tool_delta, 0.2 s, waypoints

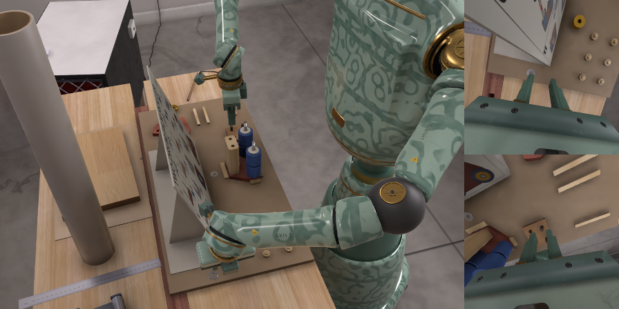R -30 886 1063, 0 100 0, -8 0 100, 20. L -46 889 576, -8 94 32, 97 -1 26, 32. Base. Camera 959, -2 70 72, 100 3 0

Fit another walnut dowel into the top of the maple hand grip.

R500500500 L501477512500502502500 B500500500
